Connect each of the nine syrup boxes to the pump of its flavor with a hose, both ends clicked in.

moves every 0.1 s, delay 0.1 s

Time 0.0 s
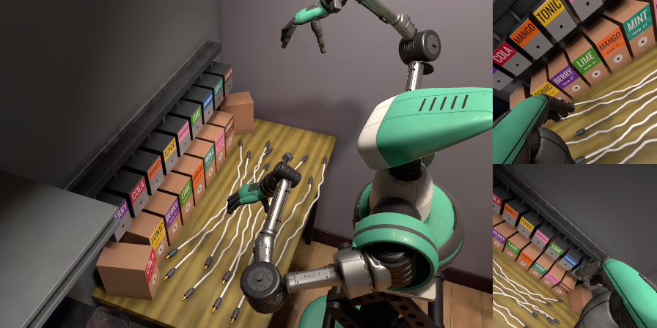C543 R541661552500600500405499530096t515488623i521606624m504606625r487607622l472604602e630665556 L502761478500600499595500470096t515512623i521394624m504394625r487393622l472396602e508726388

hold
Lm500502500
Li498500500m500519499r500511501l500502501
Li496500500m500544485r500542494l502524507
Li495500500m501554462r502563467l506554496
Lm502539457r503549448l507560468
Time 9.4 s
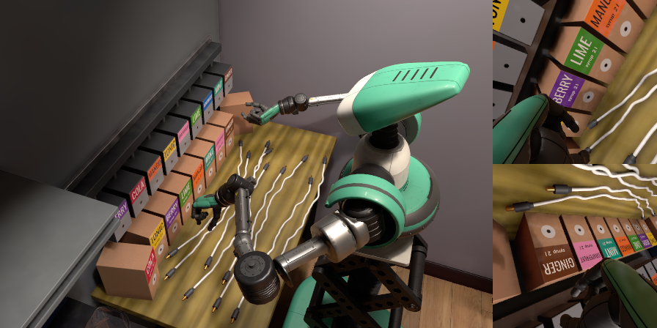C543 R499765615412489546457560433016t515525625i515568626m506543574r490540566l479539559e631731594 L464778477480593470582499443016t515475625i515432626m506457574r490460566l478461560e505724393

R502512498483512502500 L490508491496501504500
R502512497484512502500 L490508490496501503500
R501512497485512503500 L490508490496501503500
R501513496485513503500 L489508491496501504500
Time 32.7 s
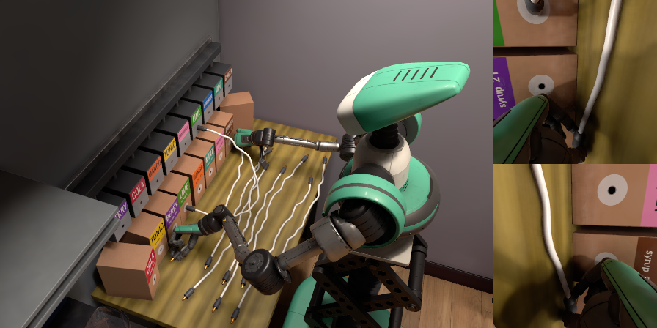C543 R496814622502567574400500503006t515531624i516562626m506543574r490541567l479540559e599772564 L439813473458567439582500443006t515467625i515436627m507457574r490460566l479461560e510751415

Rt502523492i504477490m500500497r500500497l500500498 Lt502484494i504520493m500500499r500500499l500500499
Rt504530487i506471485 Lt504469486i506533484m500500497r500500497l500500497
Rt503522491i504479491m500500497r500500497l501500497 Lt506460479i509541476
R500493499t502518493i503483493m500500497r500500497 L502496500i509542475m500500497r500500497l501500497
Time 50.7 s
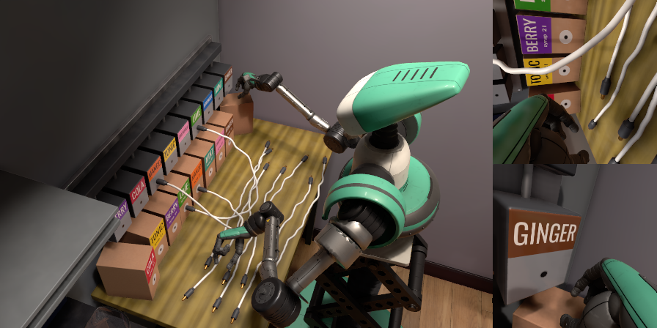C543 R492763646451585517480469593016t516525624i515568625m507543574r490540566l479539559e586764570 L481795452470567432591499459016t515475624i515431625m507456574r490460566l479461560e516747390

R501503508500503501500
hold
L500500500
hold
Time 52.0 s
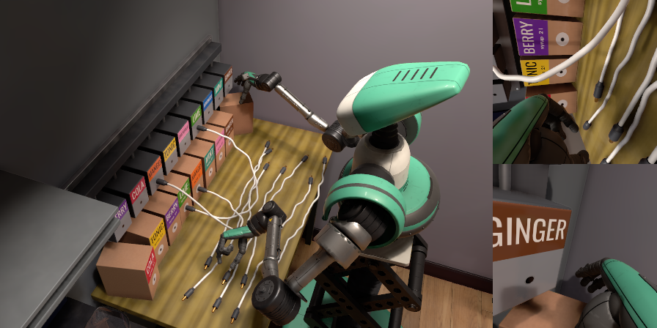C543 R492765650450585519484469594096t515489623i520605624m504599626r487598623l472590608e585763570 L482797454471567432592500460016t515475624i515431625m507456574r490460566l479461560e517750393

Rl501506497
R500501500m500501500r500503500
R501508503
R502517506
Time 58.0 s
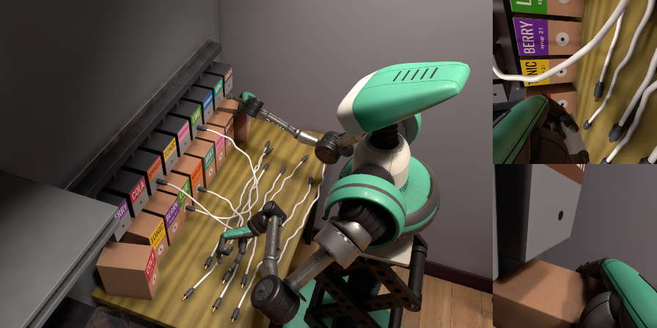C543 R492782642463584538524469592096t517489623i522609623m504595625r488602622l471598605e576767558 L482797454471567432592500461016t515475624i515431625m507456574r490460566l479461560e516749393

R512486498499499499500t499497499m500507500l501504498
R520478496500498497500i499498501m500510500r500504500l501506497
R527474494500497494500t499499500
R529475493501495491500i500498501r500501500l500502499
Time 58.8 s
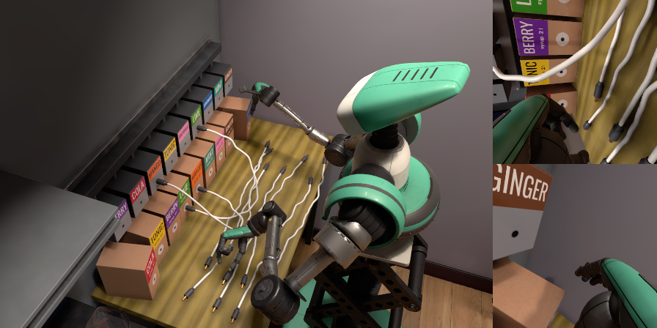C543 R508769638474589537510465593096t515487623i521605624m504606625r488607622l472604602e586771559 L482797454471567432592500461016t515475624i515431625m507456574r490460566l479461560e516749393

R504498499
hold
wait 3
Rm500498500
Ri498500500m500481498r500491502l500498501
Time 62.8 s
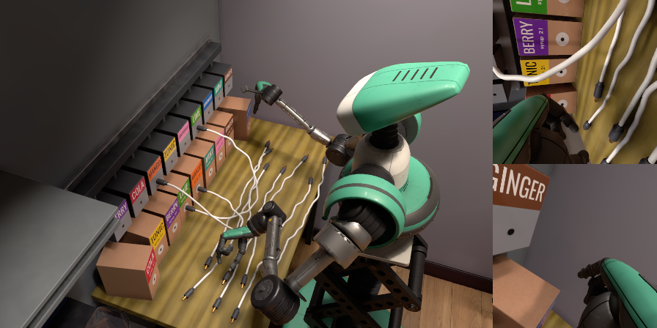C543 R510768638476590536507465593069t515490623i515605624m506544574r490540566l479539559e588771560 L482797453471567432592500460016t515475624i515431625m507456574r490460566l479461560e516748393

R507510492502490489500t500512500i500488500 L487513473500501501500
R508511491502488486500t500512500i500489500 L490510479
R507511491502487484500t500515500i500488500 L495507487500502500500
R506512491502488483500t500513500i500489500 L497503494
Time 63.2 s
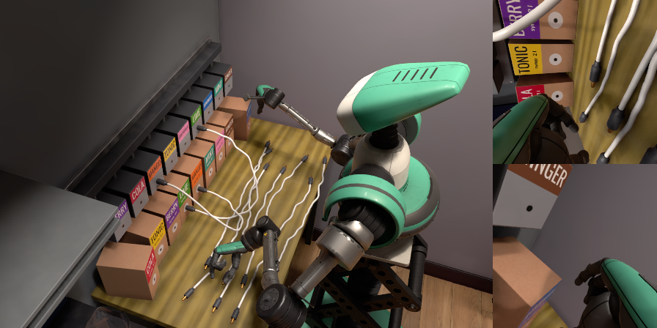C543 R513772635486592536490462592041t515510624i515588626m506544574r490540566l479539559e593772561 L477802443470567432592500460016t515475624i515431625m507456574r490460566l479461560e519745384

R506512490502488483500t500510500i500489500e514498509 L498502497
R505512490502489483500t500501500i500488500
R505511489502489483500t500501500i500495500
R505512489502490483500t500499500i500498500 L500499499
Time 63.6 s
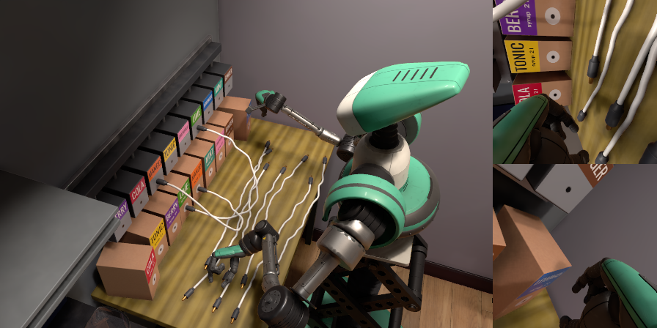C543 R516777631502592538466465587020t515523625i515573626m506544574r490540566l479539559e598771564 L476803441469567432591500459016t515475624i515431625m507456574r490460566l479461560e520744383

R505512489502491482500t501511498i501490498m500500499r500500499
R505513488502492482500t500502500i500497500m500500501r500499500
R505514487502492482500t501509498i501490498m500500499r500500499
R505515485502493482500t499497501i499503501m500500501r500500501 L500499501
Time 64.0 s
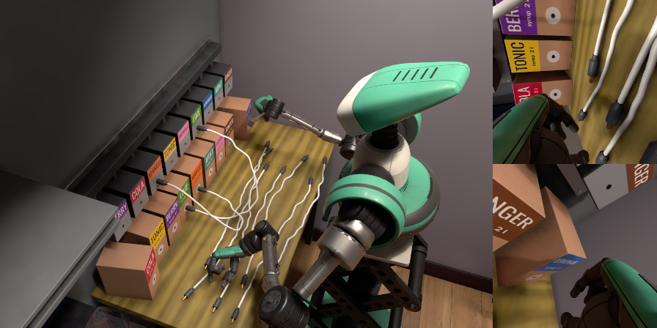C543 R518782627519589542447473581011t516528624i516566625m506544574r490540566l479539559e601771566 L476803441469567432591500459016t515475624i515431625m507456574r490460566l479461560e520744382

R504516483502493481500r500501500 L500498502
R503518480502494481500i499505501r500500501 L502496505500499500500
R503520477502494482500r500500499 L505494509
R502521473502495484500r500499500 L509491518500499500500
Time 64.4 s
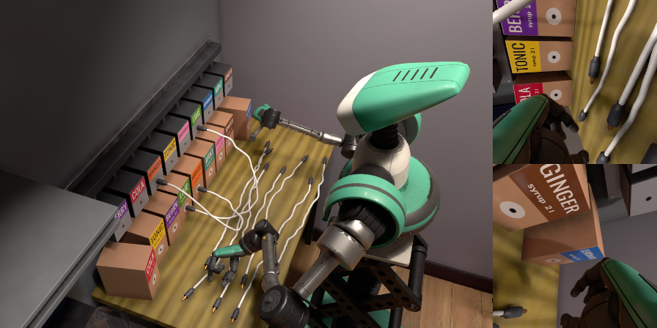C543 R521788620537580548434486574015t515526625i515568626m506544575r490540566l479539559e601771566 L476802441470567432591500459016t515475624i515431625m507456574r490460566l479461560e520744383

R501520472502496486500r500500499 L513488525500499500500e491509521
R500516475502497489500r500501500 L514487527
R499512481502498492500r500501500 L512489523500499500500
R499506489 L508493514
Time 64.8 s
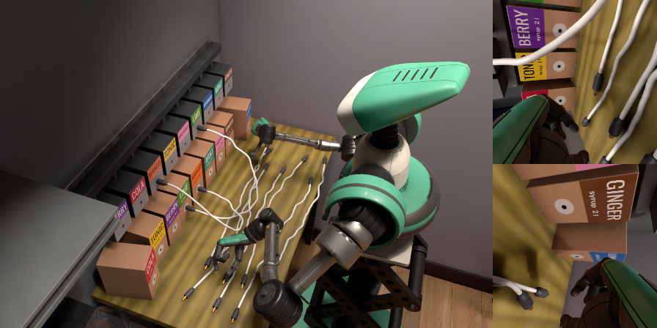C543 R522795610549569553428498570016t515525625i515568626m506544575r490540566l479539559e600772563 L480798450470567432592500460016t515475624i515431625m507456574r490460566l479461560e517747390

hold
hold
L500500500
R500500500
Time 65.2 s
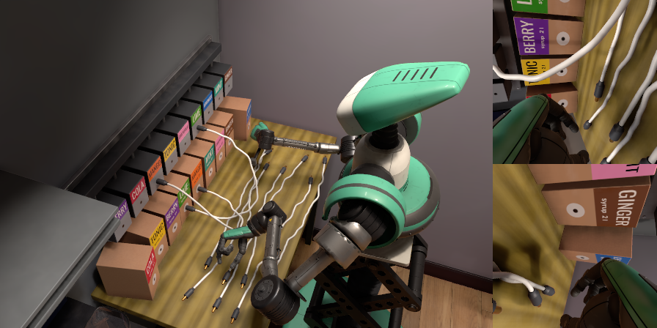C543 R521797607551567554428499569016t515525625i515568626m506544575r490541566l479539559e599773562 L482797454471567432592500461016t515475624i515431625m507456574r490460566l479461560e516749393

R501504500499500500500 L499504500
R503511502498499501500 L499512499
R504520503497499502500 L498521499
R505526504497498503500 L498528498
R504527503497499503500 L498529499
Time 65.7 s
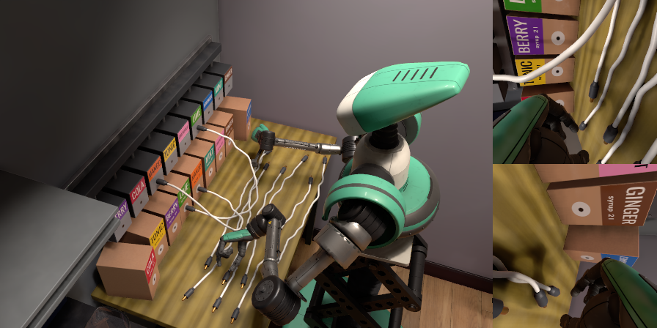C543 R522801608550569553427500569016t515525625i515568626m506544575r490541566l479539559e601773561 L482801453471567432592500461016t515475624i515431625m507456574r490460566l479461560e517750394

R503525502498499502500 L499526499
R503518499 L498517500
R505509496 L495509502
R506503494 L493503503
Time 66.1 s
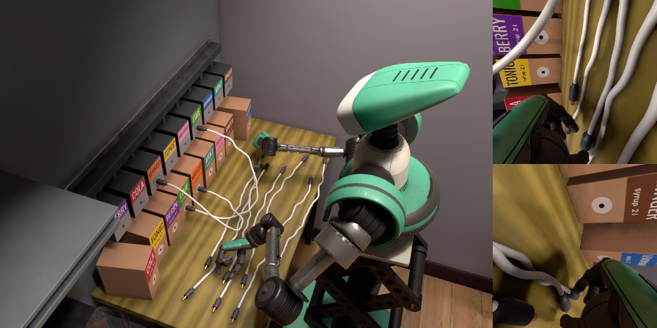C543 R523811608547572551426500567016t515525625i515568626m506544575r490541566l479539559e604774560 L481811453471567432592500461016t515475624i515431625m507456574r490460566l479461560e519753395

R507502494e508499502 L492501503
R506503495500502500500 L494502503500502500500
R503505498499505500500i500498499 L497504501500505500500
R501506499499506500500 L500505500500505500500t501500501
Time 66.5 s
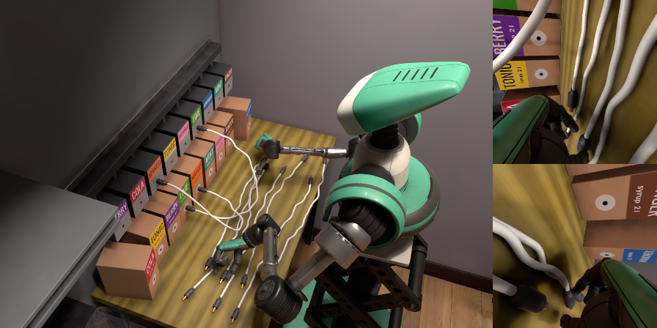C543 R526812606547572552427499568017t515525625i515570626m506544575r490541566l479539559e606774560 L478812454470567432592500460016t515475624i515431625m507456574r490460566l479461560e518753396

Ri501497500 L501503499500503500500
Ri501496500
Lt501500500
L500500501
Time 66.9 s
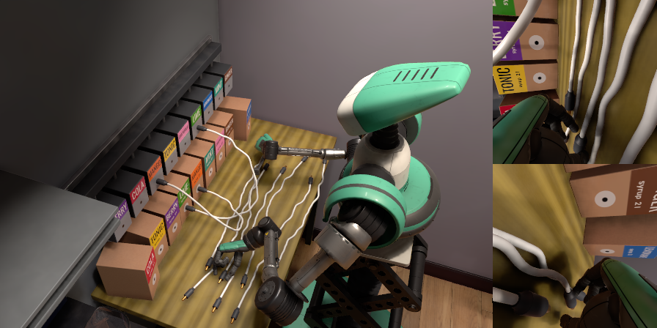C543 R526812606549572549430498572017t515525625i514570626m506544575r490541566l479539559e604774559 L478814454467567433590500456016t515475625i515431625m507456574r490460566l479461560e519753395

Ri501495499
Ri502495499
hold
hold
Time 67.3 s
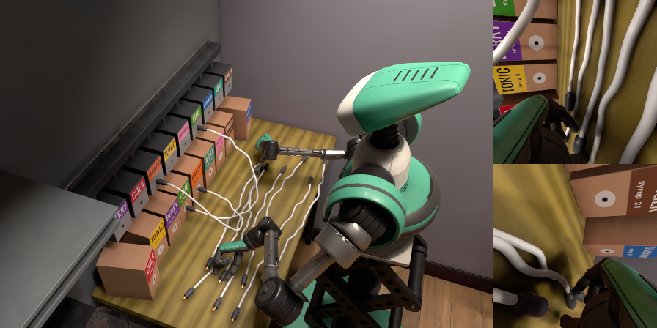C543 R526812606549572549430498572017t515525625i514570625m506544575r490541566l479539559e604774559 L478814454467567433590500456016t514475625i515431625m507456574r490460566l479461560e519753395

Ri502495500 Lt501500499
R500504501i502494500 L500500500t501495500i500504500
R498505503 L501501499i500505500
R497505504t500506500i501498500 L502502498500499500500i500505500
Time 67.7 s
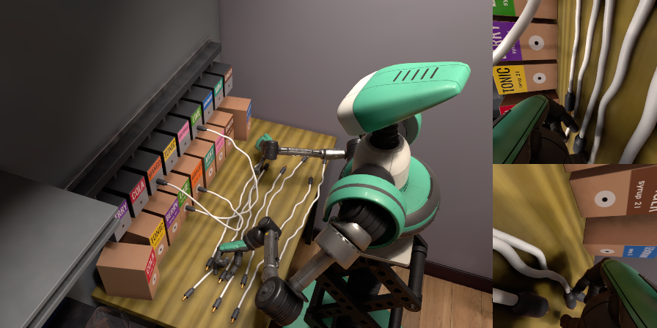C543 R526812606549572549430498572016t515525625i514569626m506543575r490541566l479539559e604774559 L478814454467567433590500456015t515474624i515432625m507456574r490460566l479461560e519753395

R497505503498498499500i500502500 L502502498t501495500i501505500
R497505502498496499500t500506499 L501501498t501495500i501506500
Rt500506499 Lt501495500i501507500
Rt500505500 Lt501495500i501507500
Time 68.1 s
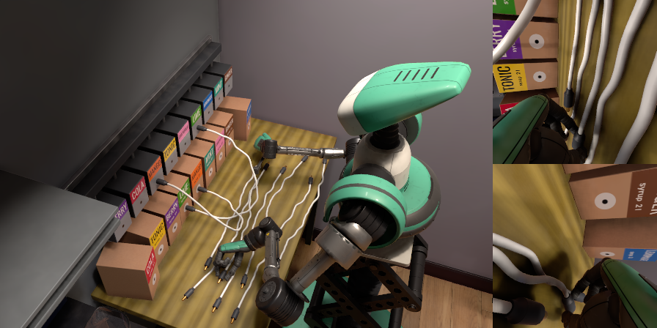C543 R524813607548572550429499570009t515531625i515566625m506543575r490541566l479539559e603774560 L479814454468567433590501457007t514468625i515436626m507456574r490460566l479461560e519753395

L500502500t501488496i502514495m500500499r500500499l500500499
Rt500499500i500502501 Lt504473488i506529486m500500497r500500497l500500498
Rt501508497i501493498m500500499r500500499 Lt505465482i508536480l501500497
Rt503522491i504479493m500500497r500500497l500501498 Lt505463481i508537479m500500497r500500497
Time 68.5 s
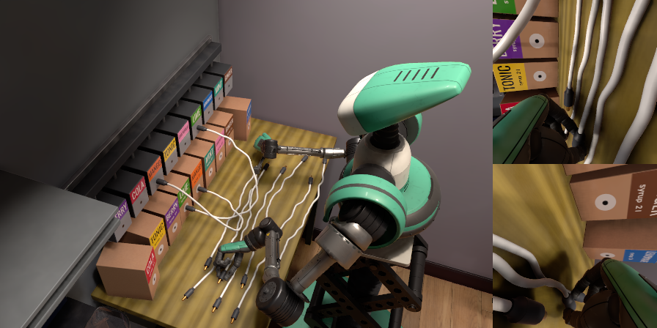C543 R524813608548572550428499569005t515534625i515565625m506544575r490541566l479539559e604774560 L479814453467567433590501457003t515466624i515439626m507456573r490460565l479461559e519753395

Rt505534483i507467485l501500497 Lt506461479i509539477m500500497r500500497l501499497
Rt506537479i507463480m500500497r500500497l501501497 Li509539476m500500497r500500497
Ri507464481m500500497r500500497l501501498 Lt506461478m500500497r500500497l500500498
Rm500500497r500500497l500500498 Lt506462479m500500497r500499497l500500498
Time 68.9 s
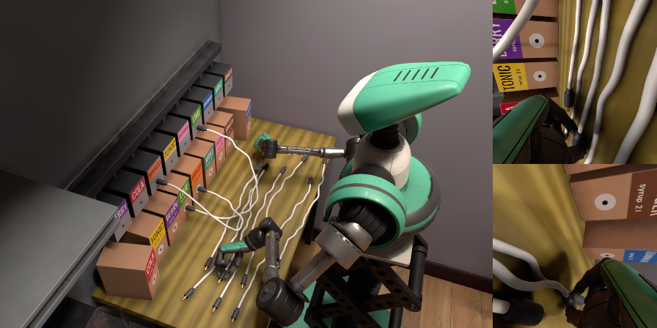C543 R524812608547572551428499569000t513538623i515563624m506544572r490541563l479539556e604774560 L479814453467567433590501457002t515465624i515439626m507456569r490460561l479460555e519753395

Rm500500497r500500497l500500498
Rt508536480i508463480m500500497r500500497l500500498 Li509540476m500500497r500499498l500499498
L500501500
R500498499m500500497r500501498l500501498 L500494500m500500497r500499498e496496500
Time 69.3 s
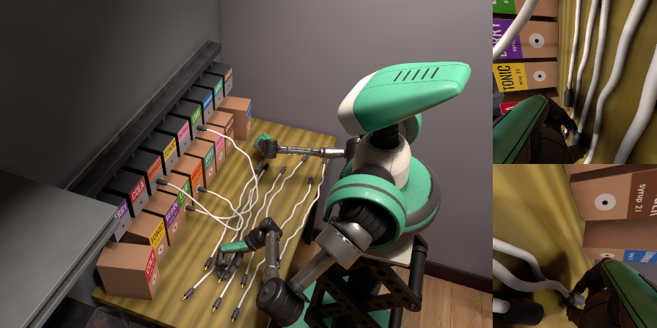C543 R524812608547572551428499569000t512539622i515563624m507544568r490541559l479540554e604774560 L479814453467567433590501457002t515464624i515439626m507456566r490459558l479460553e519753395

R500491499498499500500 L499485500
R501484497499497499500m500500497r499501498 L497473499499501498500t505467483i508536480m500499498r500499499l500499499
R503479494499494499500t507535481i507464481m500501498l500501499 L496464495498503496500t503474489i506530486m500499498r500499498
R506477488499490499500t506528487i506470487m500501498r500501498l500501499 L492454492496507494500t502482493i504522491l500499499
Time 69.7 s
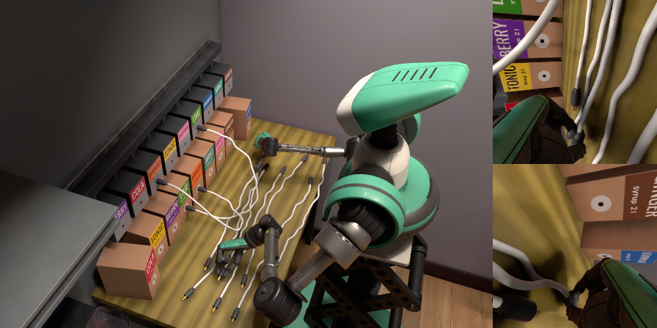C543 R524810607547573550427500568000t513540623i515563624m507544564r490542557l478541552e605774561 L479809453468567433590499456002t515464624i515439626m507455563r490458556l478459551e518751393

R509476484499486498500t505521492i504477492m500501498r500501498l500501498 L488447489494510491500t502483494i504521492r499499499l500499499
R509477480499482498500t504517493i503481493r500501499l500501499 L485445489493513489500t502481493i504522491e493463479
R509478480499481497500t505523490i504477491r500501500 L483446490492514489500m500500501
R507480480499481497500t504527487i504473488m500500501 L482448493492515489500t502476490i504526488
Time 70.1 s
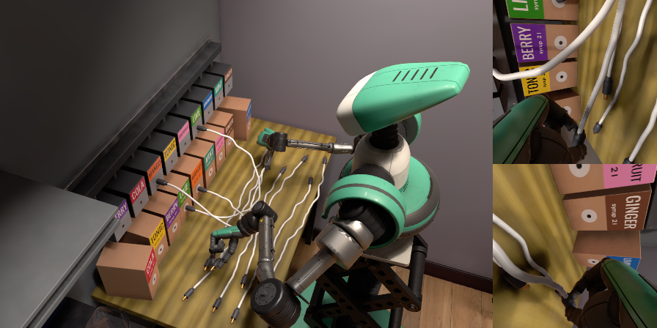C543 R527800601538572558415502553001t514538623i516563625m507545562r490542555l478542550e613772564 L475789450467566433583486445004t515466624i516439626m507455561r490457555l478458550e515739385

R505481481500481497500t504531484i505469485 L482451496491515489500t503475490i505527488
R503482481500481498500t505534481i505466482 L481454500490516490500t502476490i505526488
R501483482500481498500t506537479i506462479 L481456504490516491500t503472487i506530485l501500501
R498484484500482497500 L481458509490516492500t503468485i507533483r500499501
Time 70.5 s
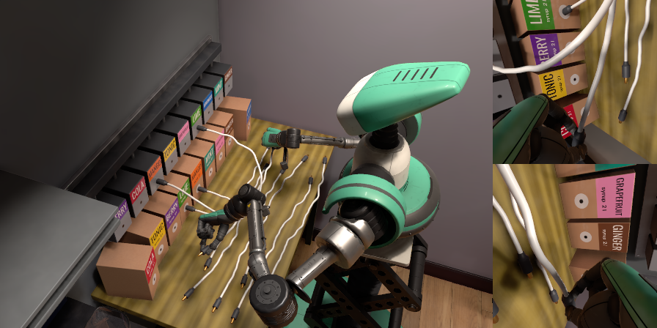C543 R528792594524571566404506529000t514539623i516563625m507545563r490543556l478543550e622769568 L468768448462563432566467432003t516465624i515439625m507455562r490457555l478458550e513728381

R494484486500483497500 L481459514490516493500t504465482i508537480
R490485488500483497500 L480461521490517493500t502470486i506532484
R486485489500484498500 L480463526490517494500t501477491i505525489m500500499r500499499l500500499
R483485491500484498500 L480465532490517495500t500481493i504522491r500500499e479485535
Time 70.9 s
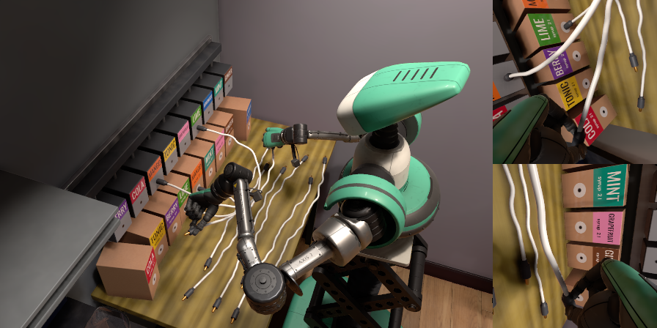C543 R526786587510570570401510505000t514540623i516563625m507545563r490543556l478543550e625765572 L460751453453558434545451425003t516465624i516439626m507455562r490457556l478458551e508723387

R480485493500485498500 L481467537490518496500t501476490i505526488
R479486496501485498500 L482469543490518497500t502472487i506530485m500500501
R477487499501485498500 L484472547490518497500t502468485i506534482l500500501
R475489502501485498500 L487477551490518498500t503465482i507537479
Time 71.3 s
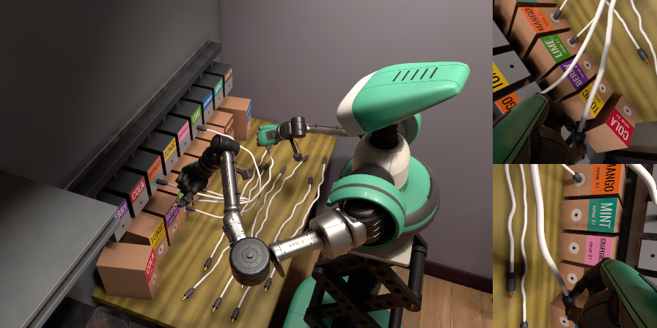C543 R517780584497569572402513484000t514539623i516563625m507545563r490543556l478543550e620762577 L451738468441553439523438425003t516465624i516439625m507455562r490457555l478458550e500718402

R475490505500485498500 L491481554491518499500t504461479i508540476
R477493510501484498500 L496487556491517500500i508540476
R479495516501483498500 L502492557491516500500t505462479
R482499521502482498500 L511500556492514500500
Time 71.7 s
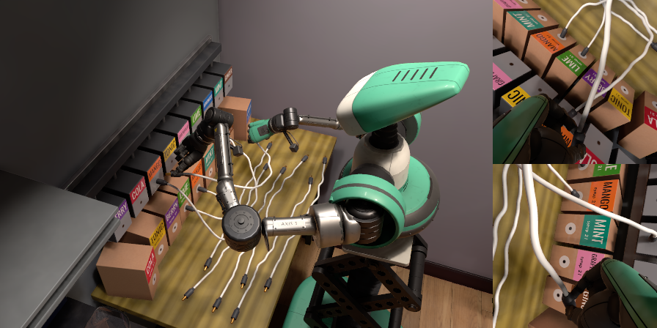C543 R507776586485569571408517464000t514539623i516563625m507545563r490543556l478543550e614759581 L446730490428547448504428431003t514464624i516439626m507455562r490457555l477458551e496712423

R485502524502480498500 L518507555492513501500
R490506522502480498500 L524514551493512501500
R492509518502480498500 L527517546494510501500
R493514508503479498500t506535480i507463480 L527518541496509501500t505464481i508540477e510503531
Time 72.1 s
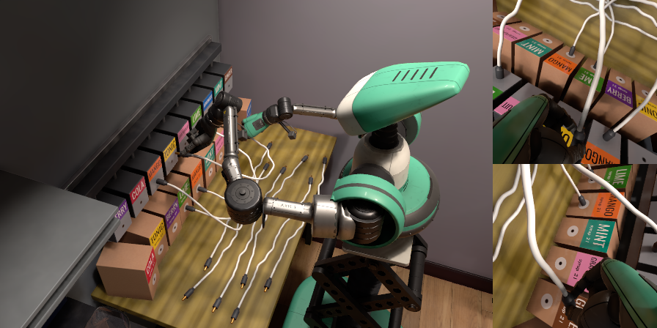C543 R500777595469567567421521442000t514539623i516563625m507545563r490543556l478543550e614752587 L452731512419541457492420440002t515464623i516439626m507455562r490457555l477458551e497710442

R492517498503479499500t504528486i505470486 L525517538497509501500t503471487i506533483m499500499l501500499e510501528
R490520487504479499500t503522490i504475490m500500499 L522514536498509501500t502478492i504526489r500499499
R488522478504479498500t502516494i503482494 L518512534499509500500t502483494i504521492
R483521472504480499500 L510510534499508500500i502521492
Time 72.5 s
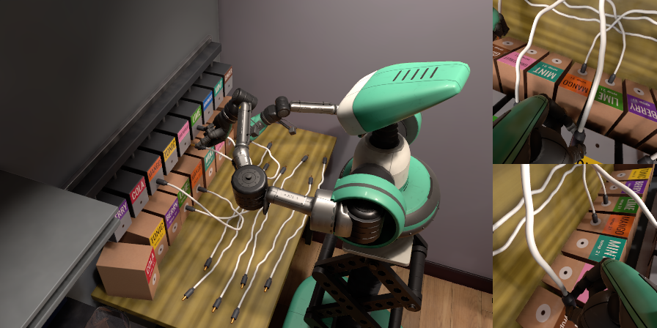C543 R496784595452566559442526423000t514539623i515563625m507545562r490543556l478543550e614748589 L462738529414537465486417446003t514465624i517439626m506455562r490456555l478458550e502711454

R479522470504482499500 L502510532499508500500m500500501r500501501e512493523
R477519477503486499500m500500501 L493509527500506500500t504480493i501522491l500500501e511487519
R477513488502491500500t503521491i504478491 L485506520500504500500t505476490i505526488e510487515
R484506496501496500500t503525489i504474489 L486503511t505471487i506530485e507492510
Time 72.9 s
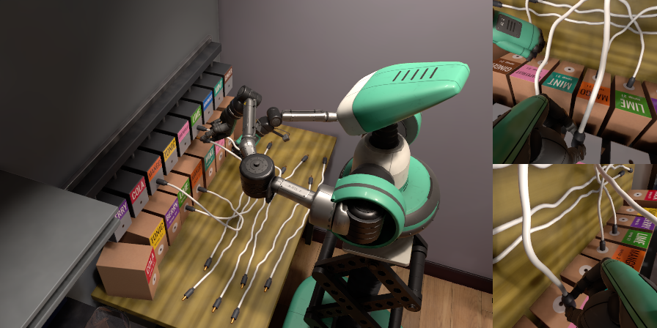C543 R488792584440563549462532413001t514538623i516563625m507545562r490543556l478543550e606753586 L463742542411537473481416449004t514466624i516439626m506455562r490457555l478458550e507709464

R493503498t503525488 Lt505468485i505534482
Rt503517493i499481493m500500499 L499499500501501500500t505467484
Rt506515494i497483493 Lt504475490i505527488m500500499r500499499l500500499
Rt508514495i498482493 Lt503482493i503520492
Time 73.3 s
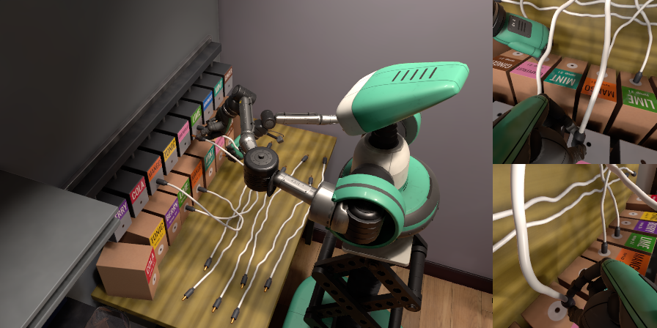C543 R483794583439563547466533412000t510540622i520562625m507545562r490543556l478543550e602754585 L459743545410537475480416449003t514465624i516440625m506455562r490457556l478458551e508707466

Rt505511496m500500501 L500500500l501500500
Rt504514494i502487494l500499501 Lm500500501
Rt502492503i499507503m499499512r500497510l501497509
Ri499504503l501497509
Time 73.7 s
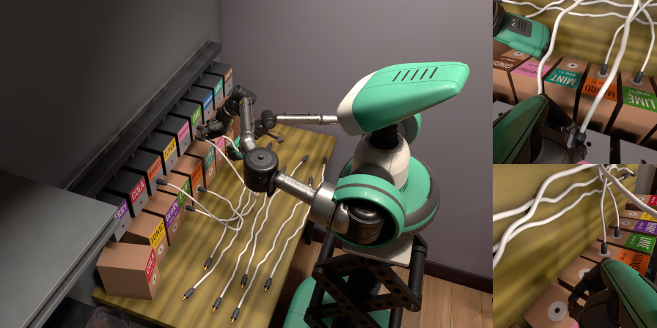C543 R483794583439563547466533412000t513546621i517554622m507545562r490543556l478542550e602754585 L459743545410537475480417449004t515466624i515440625m506455562r490456555l478458550e508707466

Rt502493503
Ri500497501m500500503r500500503
Rt501511496i501489496m501500500r500501500
Rt503526489i504475488m500500497r500500497l500500498
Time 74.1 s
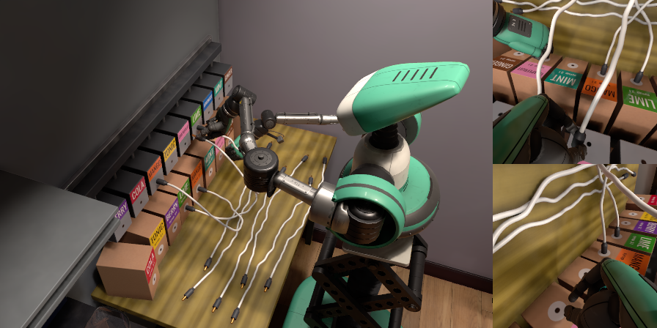C543 R483794583439563547466533412000t515538624i516558626m506544574r490540566l479539559e602754585 L459743545410537475480417449004t515466624i515440625m506455562r490456555l478458550e508707466

R503499505499502500500t500491501i499508501m500500501r500500501l501500500
R508498515499506501500t500483502i498515502r500500501l500500501
R512497523498511501500t500482502i498515502m500500502r500500502
R514495526497515501500i499509500
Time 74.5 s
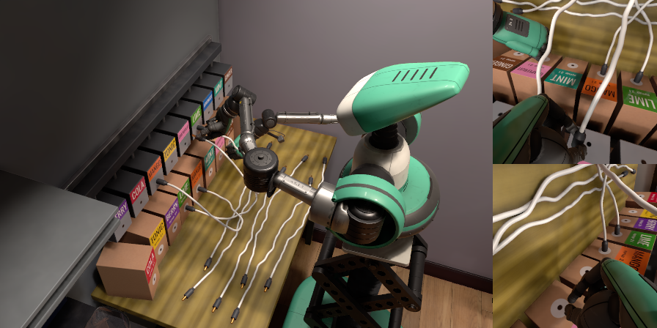C543 R485794585440563549462532413001t515535624i516560625m506544574r490540566l479539559e603754585 L459743545410537475480417449004t515466624i515440625m506455562r490456555l478458550e508707466

R514495522497518502500t500496500
R513495518497519502500
R512495512497519502500
R510495509498519502500
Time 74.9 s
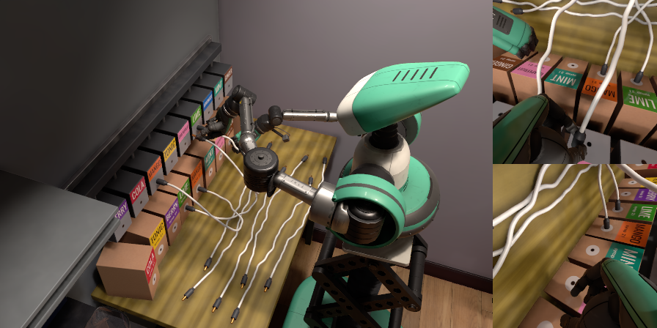C543 R491792595451564559443527423016t515525624i516568625m506544575r490540566l478539560e609753586 L459743545410537475480417449004t515466624i515440625m506455562r490456555l478458550e508707466

R510496507498520502500
R510496506498520503500
R510497506498520503500
R511498506498520503500
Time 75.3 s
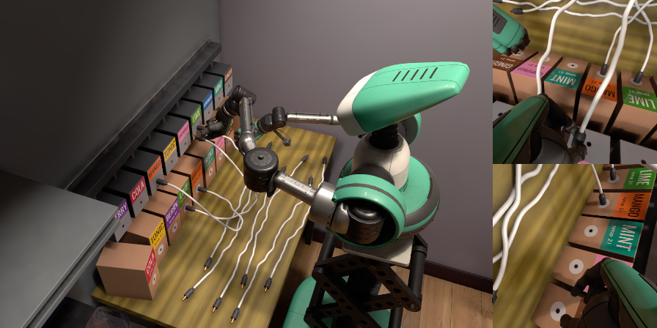C543 R495790599466565568423522440016t515525624i515569625m506544575r490540566l478539560e612756583 L459743545410537475480417449004t515466624i515440625m506455562r490456555l478458550e508707466

R512499506498520503500
R513500506499519503500
R513501506499519504500
R515502506499519504500
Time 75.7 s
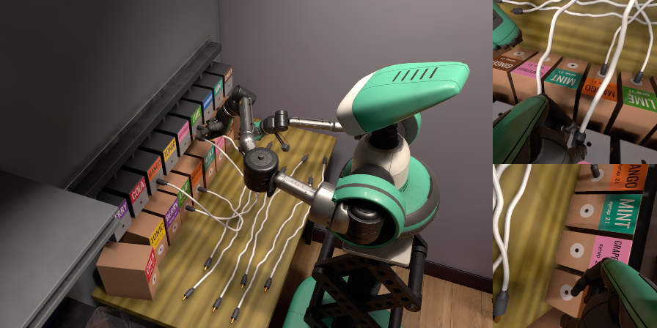C543 R501790601483566573409517463016t515525624i515569625m506544575r490540566l478539560e613761579 L459743545410537475480417449004t515466624i515440625m506455562r490456555l478458550e508707466

R515503506499519504500
R515504506500520505500
R514506505500520505500
R512508504500519505500
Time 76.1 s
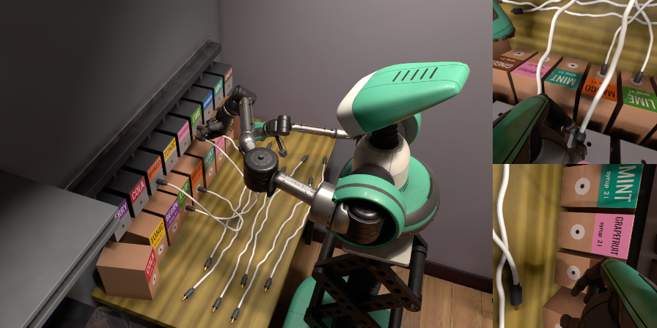C543 R507792604498567574401510488016t515525624i515569625m506544575r490540566l478539560e615767572 L459743545410537475480417449004t515466624i515440625m506455562r490456555l478458550e508707466

R508509504501518504500
R504509503501518504500 Lt501481494r500501501
R501508501501517504500
R498506499501514503500
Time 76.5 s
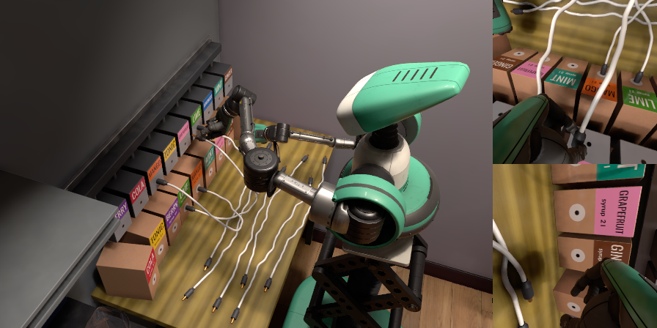C543 R512795606513567573401503514016t515525624i515569625m506544575r490540566l478539560e613772565 L459743545410537475480417449004t515466624i515440625m506455562r490456555l478458550e508707466

R498504499501509502500
hold
hold
hold
